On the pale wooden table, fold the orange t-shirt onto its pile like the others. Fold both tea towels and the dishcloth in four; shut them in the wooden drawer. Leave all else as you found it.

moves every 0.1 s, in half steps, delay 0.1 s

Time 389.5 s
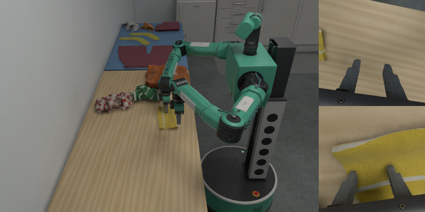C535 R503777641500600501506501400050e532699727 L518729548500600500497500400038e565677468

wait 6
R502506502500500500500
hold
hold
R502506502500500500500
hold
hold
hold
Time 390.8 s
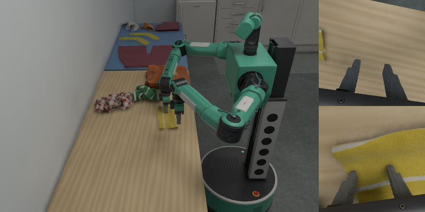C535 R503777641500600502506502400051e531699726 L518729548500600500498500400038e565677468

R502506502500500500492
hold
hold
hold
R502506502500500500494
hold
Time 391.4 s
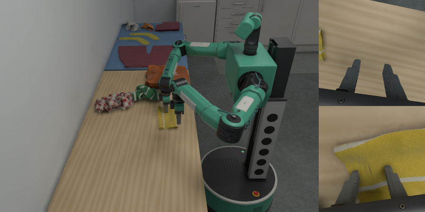C535 R503777642500600502506502400043e531699726 L518729548500600500497500400038e565677468

hold
hold
R502506502500500500493
hold
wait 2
R502506500498500500494
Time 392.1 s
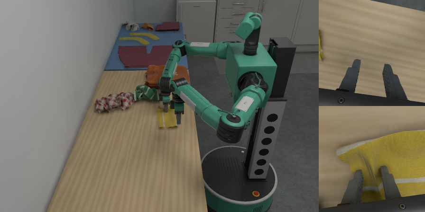C535 R503777642500600502506502400030e531699726 L518729548500600500497500400038e565677468

hold
hold
hold
R502506502500500500493
hold
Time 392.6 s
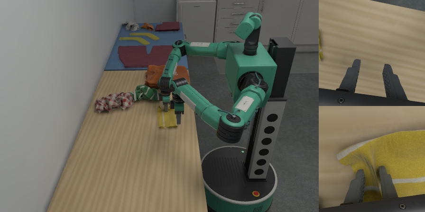C535 R503777642500600502506502400018e531699726 L518729548500600500497500400038e565677468

hold
hold
R502506500500500500493
hold
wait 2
R502506502498500500494
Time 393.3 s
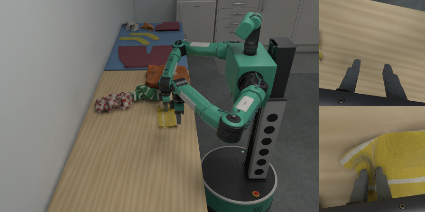C535 R503777642500600502506502400013e531699726 L518729548500600500497500400038e565677468

hold
R504508502
hold
R504506502
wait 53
R502496502
R502486500
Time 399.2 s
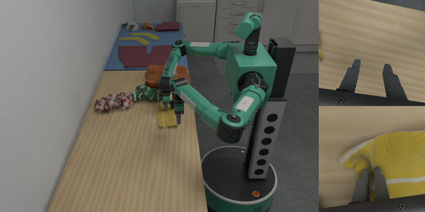C535 R503777641500600502506502400009e531699726 L518729548500600500497500400038e565677468

R503474494498500500500
R504464488
R502462484500500500500
R501464478504500501500
R502472472506500501500
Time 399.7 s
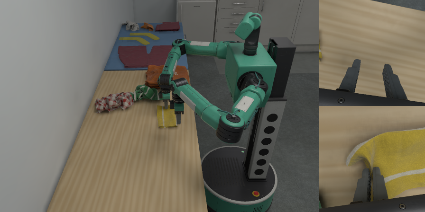C535 R503770639500600501506501400006e531696725 L518729548500600500497500400038e565677468

R502476468508500501500
R504478466508500501500
R504480466506500501500
R503486474504500501500
R502490482502500500500
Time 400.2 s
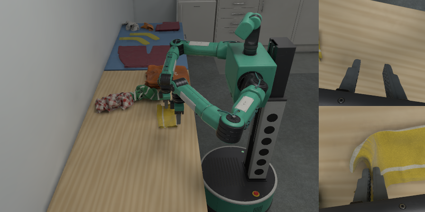C535 R503764630500600508506508400006e526693715 L518729548500600500497500400038e565677468

R501494492
hold
hold
hold
hold
R503498492508500501500e491490475
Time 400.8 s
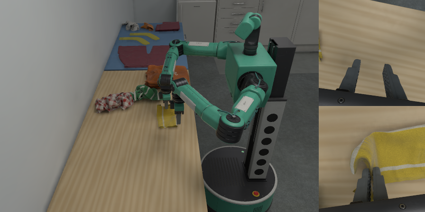C535 R503763628499600508506508401006e525692712 L518729548500600500497500400038e565677468

R504498484516502502500e484484452
R504498472522502501500
R504500468526502501500
R504500466530500502500
R504502468530502502500
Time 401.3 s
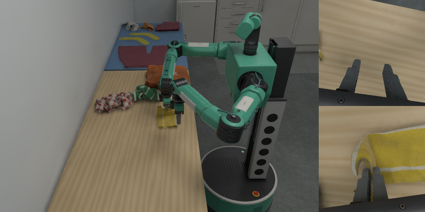C535 R503763622499597524505524403006e521689699 L518729548500600500498500400038e565677468

R504506468526502501500
R504510470524502501500
R504516472522502501500
R504522472520500501500e504500420 Le498502502
R501526474518500500500e506492420
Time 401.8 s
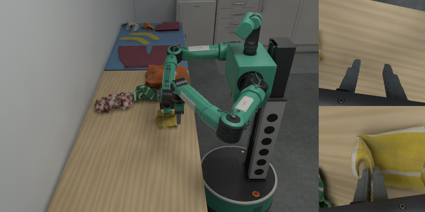C535 R503765614499588547503547412006e519690676 L518729548500600500497500400038e565677468

R501526478516500502500e509498431
R502522484512502502500e508510451
R503514490508500501500e506516467
R502506496504500501500
hold
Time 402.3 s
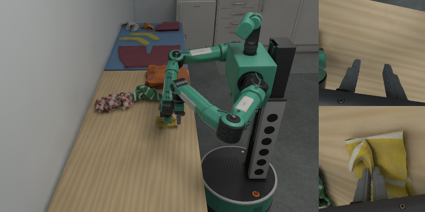C535 R503772608499581559502559419006e521691661 L518730548500600500497500400038e565677468

hold
R500498500496500499506
R500498498492500501517
R502500498490500501500
R502498498490500501500
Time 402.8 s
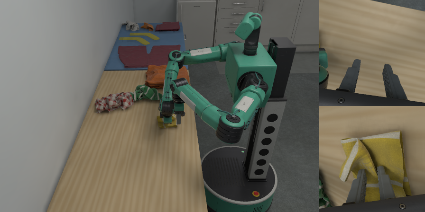C535 R503772608499582557502557418023e521691661 L518729548500600500497500400038e565677468

R502498498
hold
hold
R502498496492500499500
R503500490484500500500
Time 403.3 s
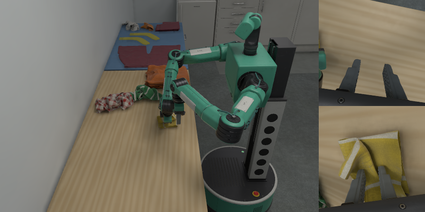C535 R503772607498585553502553415023e520691663 L518729548500600500498500400038e565677468

R502500484476500501500
R503498480472498500500
R503496476468500498500
R503498474466500498500e497508538
R504498468466500500500
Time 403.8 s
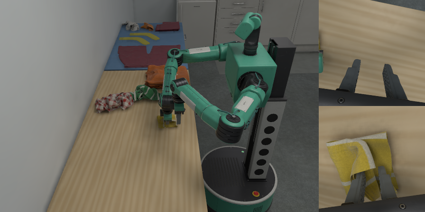C535 R503772602499594533502533406023e519692671 L518729548500600500497500400038e565677468

R503496462468500500500
R504494454468500498500
R502490452470500498503
R503480458480500499500
R504468468492500501500
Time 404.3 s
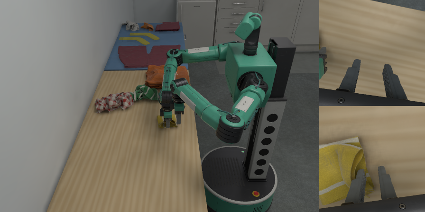C535 R504771591500600504503504400025e519696678 L518729548500600500497500400038e565677468

R505456480
R503452494500500500505e499472496
R503454510500502500500
R503454521
R505456527498504500500
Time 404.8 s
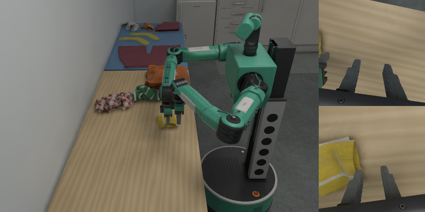C535 R504761587500600500502500400031e519691677 L518730548500600500498500400038e565678468

R506460531500504500505
R506460533
R506460533500502500500
R508462535
R507466539500502500504e504480535
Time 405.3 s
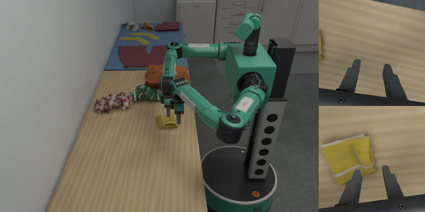C535 R505750594500600500499500400036e519685686 L518729548500600500497500400038e565678468

R507466539500502500500e505474537
R509468539500502500500e506480535
R511472542
R511474542
R512476544
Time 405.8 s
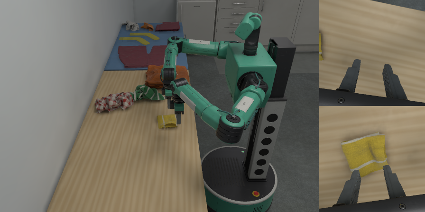C535 R507741604500600500498500400040e521679696 L518729548500600500497500400038e565677468

R514478544
R516480544
R518482545
R518482547
R518484547
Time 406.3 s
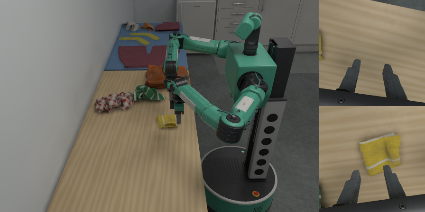C535 R511736616500600500498500400040e524677708 L518729548500600500497500400038e565677468

R518486547e517488542
R518488547
R520488547
R520490545
R515492536
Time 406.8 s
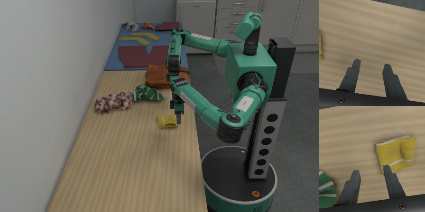C535 R515733628500600500498500400040e529675720 L518729548500600500498500400038e565677468

R511494526
R506496513
hold
hold
B499500500
